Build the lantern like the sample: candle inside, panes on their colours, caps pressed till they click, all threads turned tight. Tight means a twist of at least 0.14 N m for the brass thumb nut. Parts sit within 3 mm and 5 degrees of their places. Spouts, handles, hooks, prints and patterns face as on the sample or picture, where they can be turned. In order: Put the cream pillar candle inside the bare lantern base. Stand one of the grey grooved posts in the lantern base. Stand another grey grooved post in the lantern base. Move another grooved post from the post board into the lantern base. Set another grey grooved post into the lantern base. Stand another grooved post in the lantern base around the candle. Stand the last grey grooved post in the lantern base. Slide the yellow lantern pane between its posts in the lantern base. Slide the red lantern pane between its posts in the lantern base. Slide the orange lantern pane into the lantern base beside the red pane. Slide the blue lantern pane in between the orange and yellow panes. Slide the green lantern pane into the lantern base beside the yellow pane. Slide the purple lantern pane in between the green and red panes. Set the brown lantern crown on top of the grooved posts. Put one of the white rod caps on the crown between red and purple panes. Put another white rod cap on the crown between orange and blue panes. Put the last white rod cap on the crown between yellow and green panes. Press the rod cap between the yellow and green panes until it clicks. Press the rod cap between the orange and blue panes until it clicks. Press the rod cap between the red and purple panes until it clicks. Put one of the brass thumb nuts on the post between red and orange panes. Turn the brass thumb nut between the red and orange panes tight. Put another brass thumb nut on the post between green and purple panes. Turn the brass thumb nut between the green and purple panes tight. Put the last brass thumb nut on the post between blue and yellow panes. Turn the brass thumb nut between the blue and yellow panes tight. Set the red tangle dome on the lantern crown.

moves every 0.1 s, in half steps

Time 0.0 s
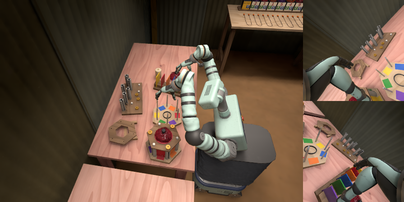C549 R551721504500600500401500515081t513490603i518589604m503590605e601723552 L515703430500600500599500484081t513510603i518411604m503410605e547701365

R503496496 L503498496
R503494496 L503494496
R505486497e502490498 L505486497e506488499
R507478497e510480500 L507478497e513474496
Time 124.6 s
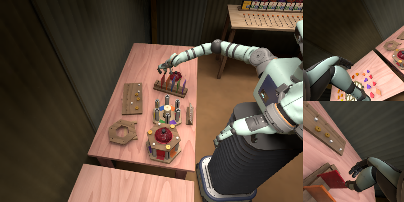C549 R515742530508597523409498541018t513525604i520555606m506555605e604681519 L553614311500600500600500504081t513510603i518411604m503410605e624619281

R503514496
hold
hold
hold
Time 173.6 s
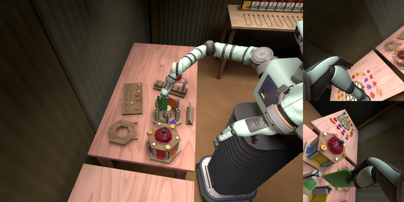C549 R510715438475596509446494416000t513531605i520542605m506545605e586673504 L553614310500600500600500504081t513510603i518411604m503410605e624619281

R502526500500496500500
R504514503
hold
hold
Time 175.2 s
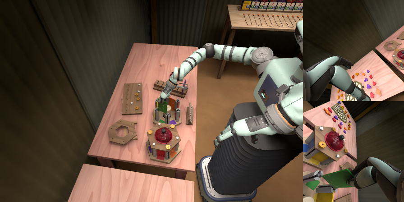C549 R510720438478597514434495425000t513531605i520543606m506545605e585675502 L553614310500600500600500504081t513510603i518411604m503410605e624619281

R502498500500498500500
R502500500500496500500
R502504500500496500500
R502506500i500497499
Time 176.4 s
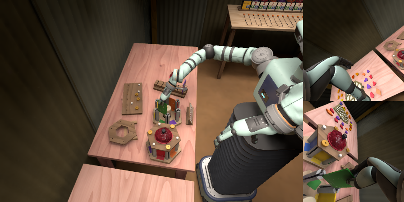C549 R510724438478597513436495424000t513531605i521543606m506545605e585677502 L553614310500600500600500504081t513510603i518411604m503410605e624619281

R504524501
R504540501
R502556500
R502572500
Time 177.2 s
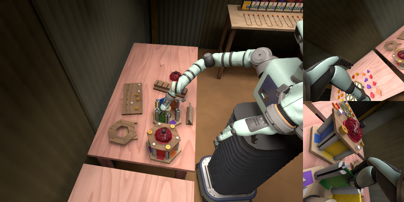C549 R510748438478597512436495423000t513531605i521543606m506545605e587690497 L553614310500600500600500504081t513510603i518411604m503410605e624619281

R502514500
R502504500
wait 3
Rt502507498i499498499m499497499
Rt500501500i500501500m500499500
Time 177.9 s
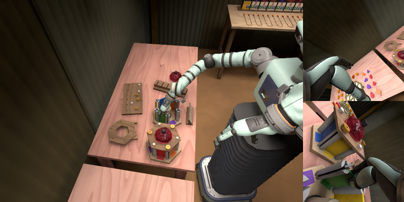C549 R510751438478597512436495423000t513531604i521543606m506545605e588691497 L553614310500600500600500504081t513510603i518411604m503410605e624619281

Rt500499500m500501500
Rt500499500i500502501m500502500
Rt501499500i500504501m500503500
Rt501498500i500505501m500504500
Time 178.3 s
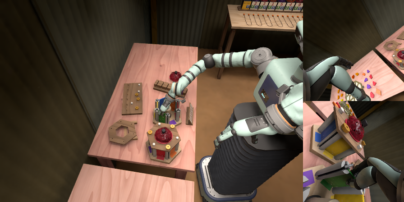C549 R510751437478597512436495423004t513529605i520545606m505547605e588691497 L553614310500600500600500504081t513510603i518411604m503410605e624619281

Rt500492499i500512499m500508500
Rt500494499i500512500m500506500
Rt500497500i500507499
hold
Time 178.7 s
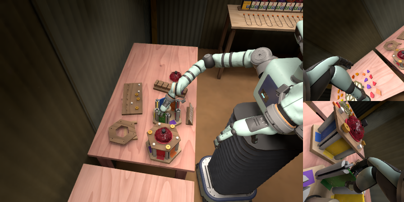C549 R510751438478597512436495423019t513523604i520556606m506554605e588692497 L553614310500600500600500504081t513510603i518411604m503410605e624619281

Rt500501500i500499499
R502498500502498500500
hold
R504498501500500500500m500501500
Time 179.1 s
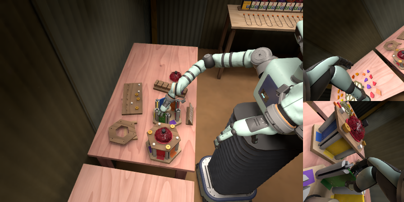C549 R510751437478597513437496422018t513524604i520555605m506554605e587691497 L553614310500600500600500504081t513510603i518411604m503410605e624619281

R504490501
R502476502
R502460502
R502444500e491466513
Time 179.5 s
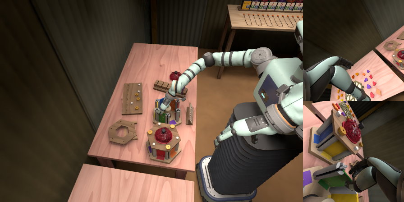C549 R510745438478597513437495423018t513524604i520555605m506555605e587689498 L553614310500600500600500504081t513510603i518411604m503410605e624619281

R502442500498498498500t500493500i500506500m500506500
R504458501497494495500t500489500i500511500m500511500
R506470501498486491500
R509472498494476487500
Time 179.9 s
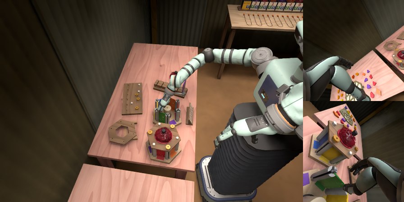C549 R510737437480598510441497419035t513516604i520564605m506564605e586683500 L553614310500600500600500504081t513510603i518411604m503410605e624619281

R516474493493470484500
R527476487493468482500
R534490482494468480500
R532510482495470481500
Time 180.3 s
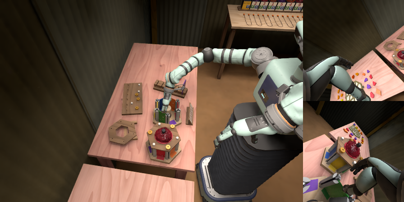C549 R516734434494600501464499407040t513514604i520566605m506566605e584681499 L553614310500600500600500504081t513510603i518411604m503410605e624619281

R525524486497476483500
R513534494498486489500
R506534499499494496500
R504530501
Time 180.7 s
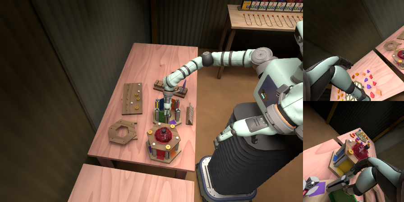C549 R519741432500600500473500404040t513514604i520566605m506566605e583686494 L553614310500600500600500504081t513510603i518411604m503410605e624619281

R504526501
R502522502
R502520500t500505500i500495500m500495500
R502520500
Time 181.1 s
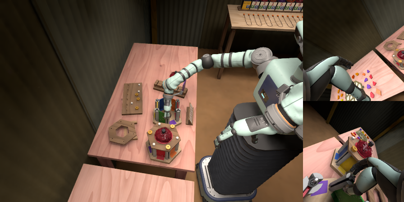C549 R519747432500600500473500404036t513515604i520564605m506564605e584689492 L553614310500600500600500504081t513510603i518411604m503410605e624619281

R502514500t500505500i500495500
Rt500504500i500495500m500495500
Rt500503500i500495500
Rt500498500i500495500m500496500
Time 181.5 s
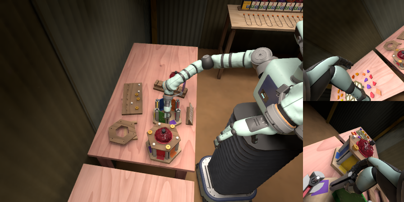C549 R519749432500600500473500404027t513519604i520558605m506559605e584690492 L553614310500600500600500504081t513510603i518411604m503410605e624619281

Ri500495500m500495500
Rt500501500i499500500m499500500
R502498502t500507499i499498499m500498499
Rt501513497i499496498m500496498
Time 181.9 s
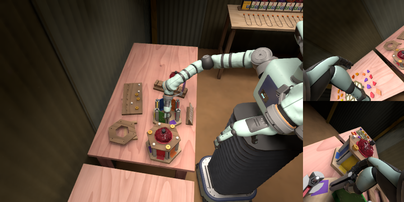C549 R519749432500600500473500404026t513518604i520556605m505557605e584690492 L553614310500600500600500504081t513510603i518411604m503410605e624619281

Rt501514497i499493498m500494498
hold
Rm500493498
R504496501
Rt500510498m500495498
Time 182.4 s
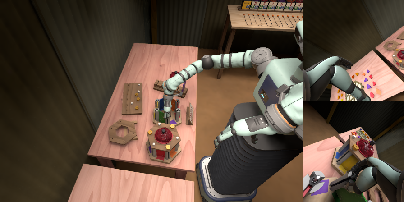C549 R519749432500600500473500404024t513520604i520556605m506557605e584690492 L553614310500600500600500504081t513510603i518411604m503410605e624619281

Rt500508499i500495499m499496499
hold
hold
R504496503500506500500
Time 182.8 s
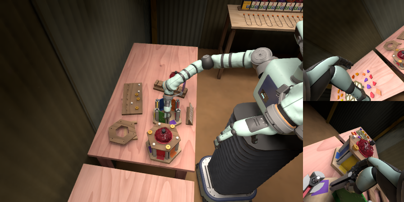C549 R519749432500600500473500404024t512519604i520556605m505557605e584690492 L553614310500600500600500504081t513510603i518411604m503410605e624619281

R502498502500512500500
R502498502500514500500
R504496503500512500500t501510498m500495498
R504496501500508502500
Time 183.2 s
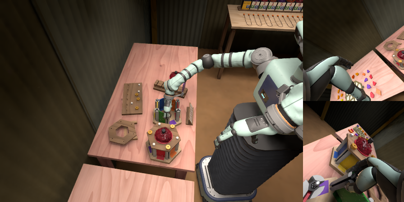C549 R519749433500600500465500406024t512520604i520556605m505557605e585689494 L553614310500600500600500504081t513510603i518411604m503410605e624619281

R502498500t502511498i499494499m500494498
R502498502500500500500t502512497i499493498
hold
hold
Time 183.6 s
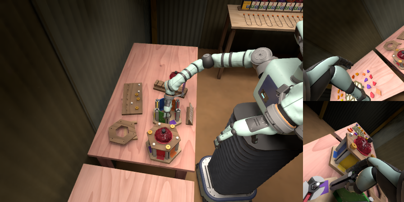C549 R519749433500600500463500407024t512520604i520556605m505557605e585689494 L553614310500600500600500504081t513510603i518411604m503410605e624619281

Rm500494498
Re492478500
Re485462501
Re484460499
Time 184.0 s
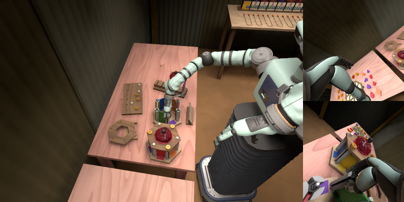C549 R519749433500600500463500407024t513520604i520556605m505557605e583685494 L553614310500600500600500504081t513510603i518411604m503410605e624619281

Re484462497
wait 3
Rt501511497i499494498
Rt500505499i499497499m500498499
Rt500499500i500501500m500501500
Rt500499500
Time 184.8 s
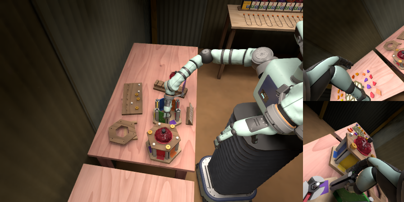C549 R519749433500600500463500407027t512519604i520557605m505558605e581680494 L553614310500600500600500504081t513510603i518411604m503410605e624619281

Rt500498500i500502500m500502500
Rt500498500i500502500m500502500
Rt500496500i500504500m500504500
Rt500495500i500507500m500506500
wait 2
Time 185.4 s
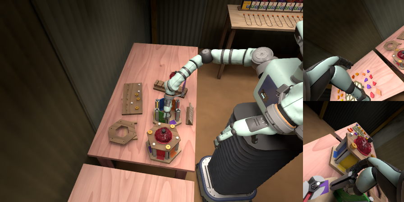C549 R519749433500600500463500407038t512514604i520564605m505564605e581680494 L553614310500600500600500504081t513510603i518411604m503410605e624619281

hold
hold
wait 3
R502488500e498486500
R502474500
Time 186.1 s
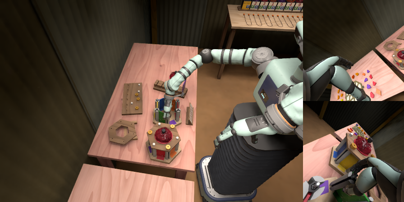C549 R519748433500600500463500407040t512513604i520565605m505565605e581679494 L553614310500600500600500504081t513510603i518411604m503410605e624619281

R504458501
R504448503t500502500i500499500m500499500
R505446505500506500500t500507500i500494500m500494500
R506452509500516502500t500508500i500492500m500492500
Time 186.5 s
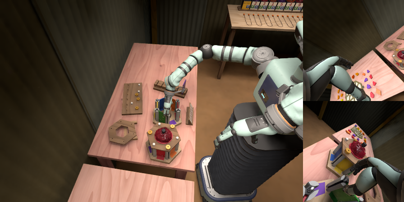C549 R519740433500600500462500407038t512514604i520565605m505565605e581672497 L553614310500600500600500504081t513510603i518411604m503410605e624619281

R512460525501526504500t501505500i499498500m500498500
R521464541503532505500t500501500i500499500m500498500
R529470552503534505500t500503500i500495500m500495500
R531476561501536504500i500496500m500495500
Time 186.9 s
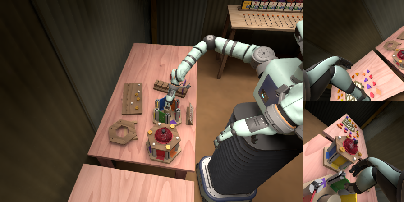C549 R522731441496600503441500419026t513520604i520559605m505559605e586661506 L553614310500600500600500504081t513510603i518411604m503410605e624619281

R534482566501536504500t500504500i500496500
R536486570503536505500t500503500
R535492572504538503500t500499500i500499500
R536496576506538503500t500501500i500499500m500499500
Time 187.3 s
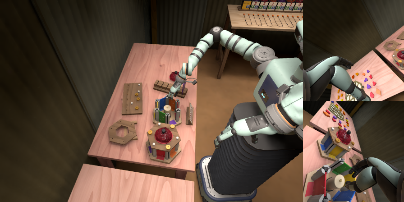C549 R529728454494600505424498435019t513523604i520555605m505555605e597655517 L553614310500600500600500504081t513510603i518411604m503410605e624619281

R536496576506536503500t501507498i499496499m500496499
R536496576506536503500t501500500i499500500m501500500
R538500577506538503500t500499500i500501500m500501500
R536502576506538503500t499498501
